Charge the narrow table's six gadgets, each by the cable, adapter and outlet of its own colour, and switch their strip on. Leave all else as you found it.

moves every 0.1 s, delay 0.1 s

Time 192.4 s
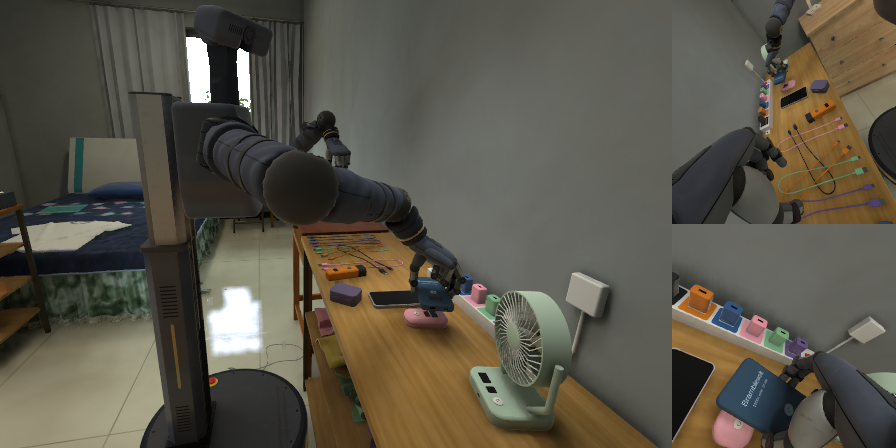C516 R556585421500600500600500496062t515508624i524585625m506585625r490543556l478542551e489518356 L501541563500600500452500588028t515483624i515424625m507457574r490460566l479461560e437543610

R499498506500481500500e494495496
R498498506500480500500e493495495
R497498505500480500500
R497498502501480499500
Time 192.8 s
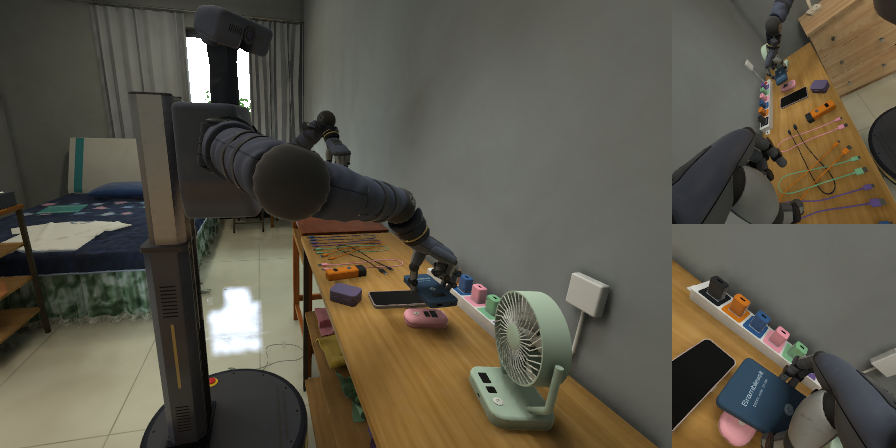C516 R556584424500600500596500529062t515508624i524585625m506585625r490543556l478542551e486515354 L501541563500600500452500588028t515483624i515424625m507457574r490460566l479461560e437543610

R496498499501480500500
R495499496500481500500
R494499493500481500500
R493499492500480500500t503533494i498481498m500483497
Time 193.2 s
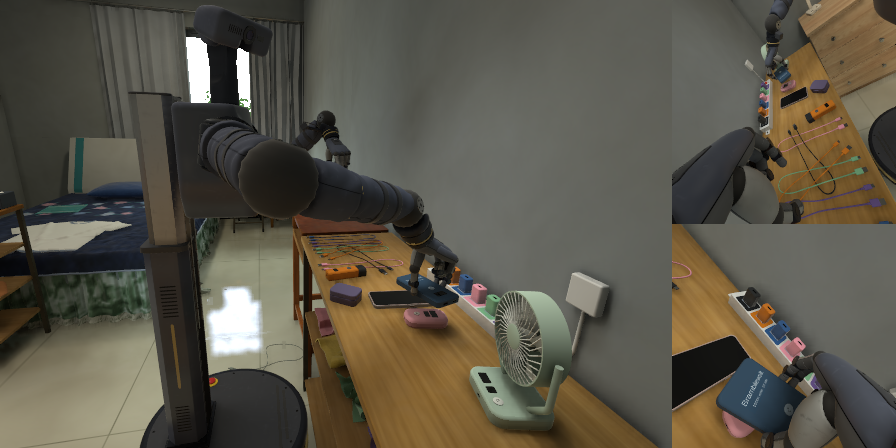C516 R554584423500600500583500555062t515508624i524585625m506585625r490543556l478542551e482514352 L501541563500600500452500588028t515483624i515424625m507457574r490460566l479461560e437543610

R493499492500480500500
R493499492500480500500
R494499492500480500500
R493500492500479500500
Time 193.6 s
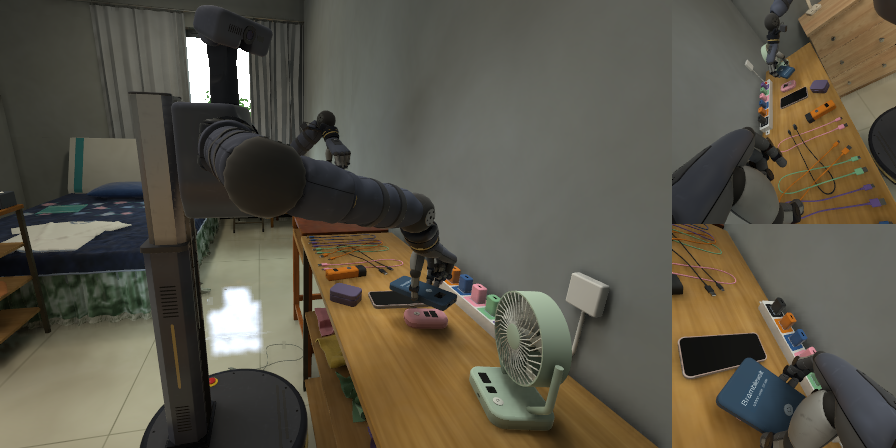C516 R551584420500600501567500575062t516508624i524585625m506585625r490543556l478542551e479514350 L501541563500600500452500588028t515483624i515424625m507457574r490460566l479461560e437543610

R493500492500479499500
R493499492500480499500
R493499492500480500500
R494499493500480500500
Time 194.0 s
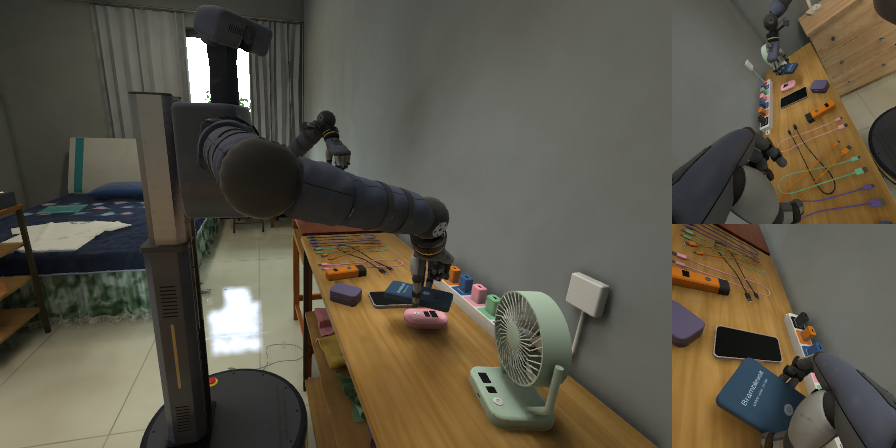C516 R549584416501600501542499591062t516508624i524585625m506585625r490543556l478542551e478514350 L501541563500600500452500588028t515483624i515424625m507457574r490460566l479461560e437543610

R494499493500480500500
R493500492499480500500
R493499491499480500500
R493500489500480500500
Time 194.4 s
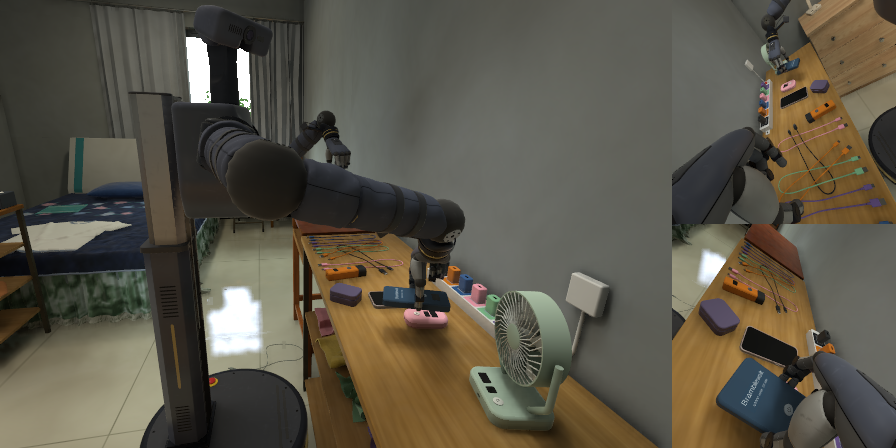C516 R546584413500600500513500599062t516508624i524585625m506585625r490543556l478542551e480515351 L501541563500600500452500588028t515483624i515424625m507457574r490460566l479461560e437543610

R493501486500480500500
R492502478500480500500e504497501
R491503469500480500500
R491504460500480500500
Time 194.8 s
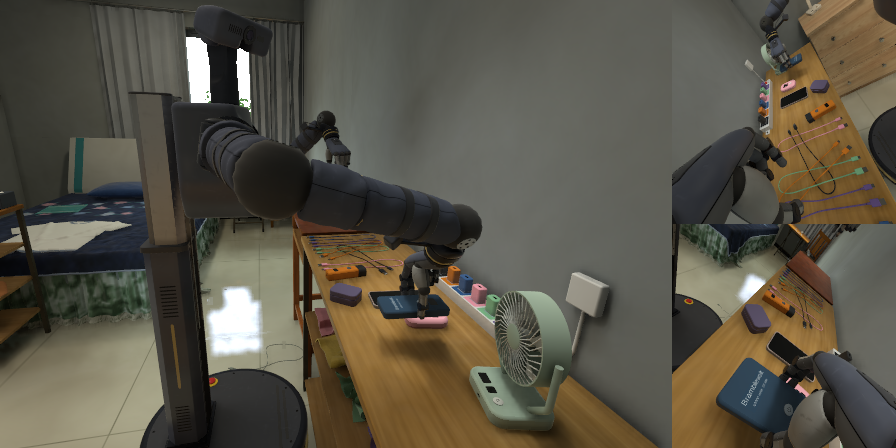C516 R543585405501600501483499599062t516508624i524585625m506585625r490543556l478542551e481515351 L501541563500600500452500588028t515483624i515424625m507457574r490460566l479461560e437543610

R489506454499480501500t501534494m500484497
R490506451499480500500
R490506450500480500500
R492507448500482500500
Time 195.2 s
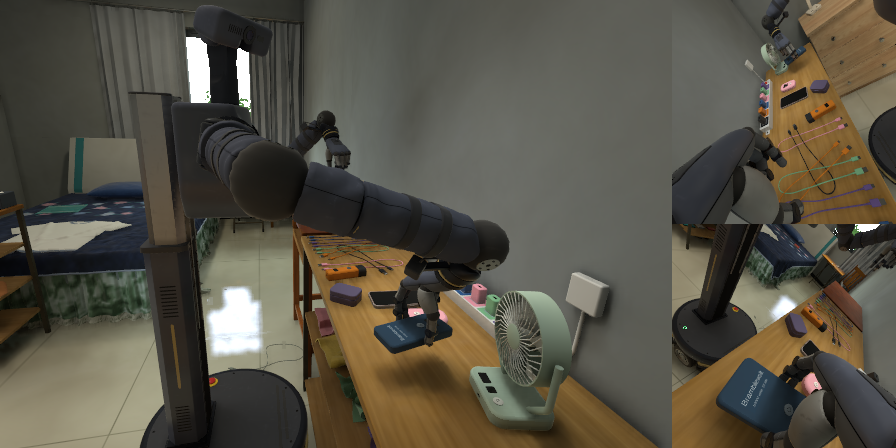C516 R539587385500600501455499589062t516508625i524585625m507585625r490543556l478542551e480515351 L501541563500600500452500588028t515483624i515424625m507457574r490460566l479461560e437543610

R496509446499484500500
R501511445499487500500
R505512447499491500500
R506517456499494500500e523508514
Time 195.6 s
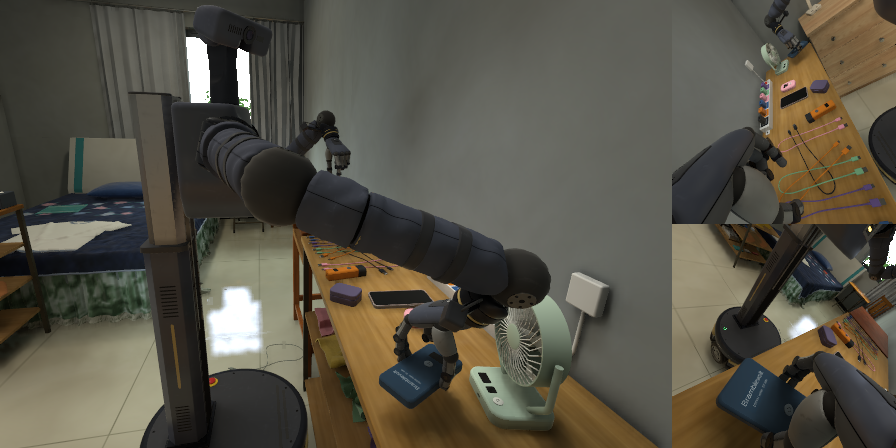C516 R538592359500600502436499577062t515508625i524585625m507585625r490543556l478542551e485518354 L501541563500600500452500588028t515483624i515424625m507457574r490460566l479461560e437543610

R505522469498496500500
R503523483498498500500
R501521494
R500512499
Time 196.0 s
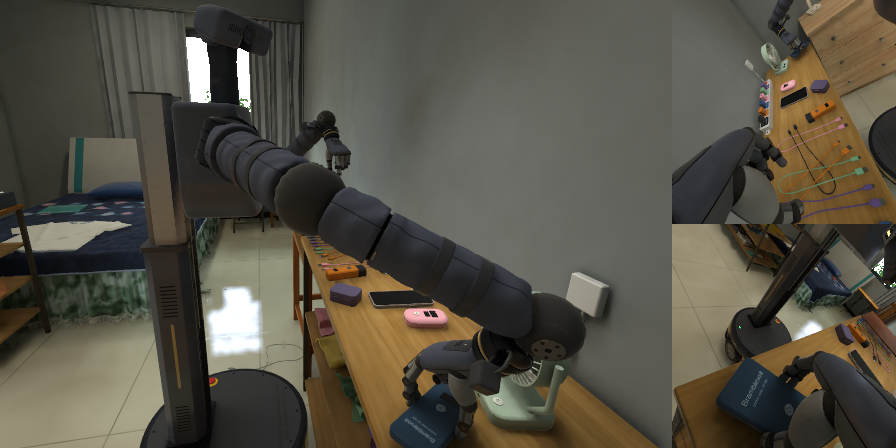C516 R540601351500600501434499575062t515508625i524585625m507585625r490543556l478542551e493523359 L501541563500600500452500588028t515483624i515424625m507457574r490460566l479461560e437543610

R500504500
hold
hold
R500502501
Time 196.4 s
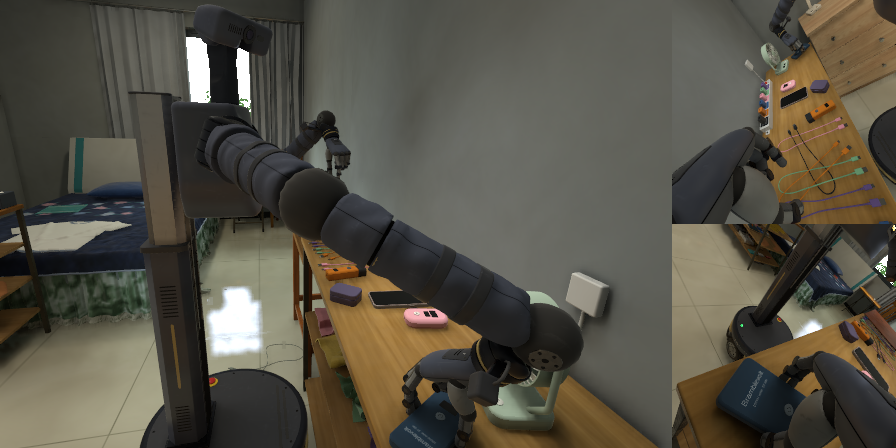C516 R540603351500600501434500575062t515508625i524585625m507585625r490543556l478542551e493524360 L501541563500600500452500588028t515483624i515424625m507457574r490460566l479461560e437543610

R500504500
R500505500
R500505501
R500503501
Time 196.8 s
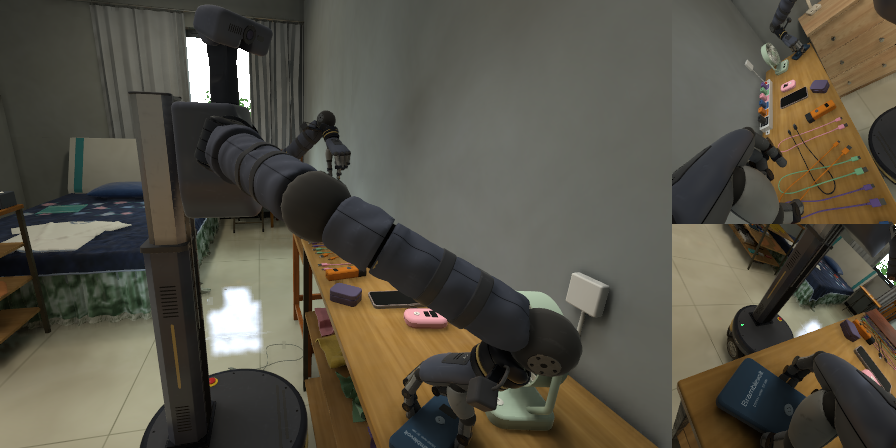C516 R540605351500600500434500575062t515508625i524585625m507585625r490543556l478542551e494525360 L501541563500600500452500588028t515483624i515424625m507457574r490460566l479461560e437543610

hold
hold
R500500500t501526497i499486499m499488498
Rt500509500i500495500m500496500
Rt500499500i500501500m500501500
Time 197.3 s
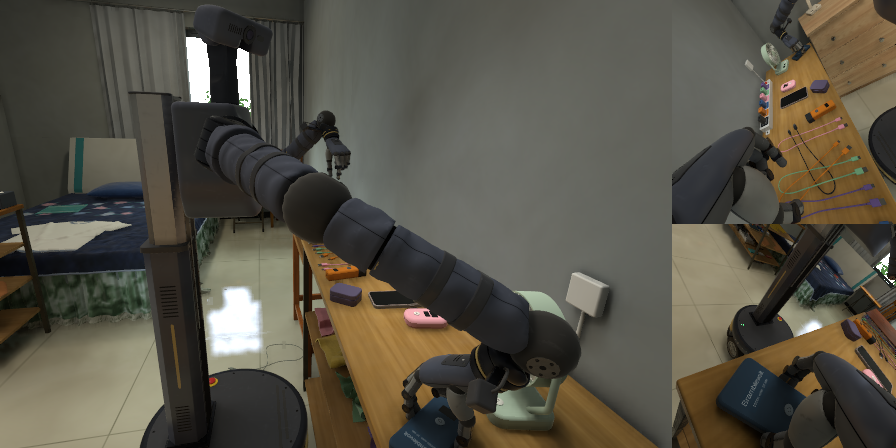C516 R540605351500600500434500575062t515508625i524585625m507585625r490543556l478542551e494525361 L501541563500600500452500588028t515483624i515424625m507457574r490460566l479461560e437543610

Rt500498500i500502500m500502500
Rt500498500i500504500m500504500
Rt500497500i500504500m500504500
Rt500491500i500509500m500508500r500498504l501498503
Rt500494500i500506500m500506500r500499503l500499503
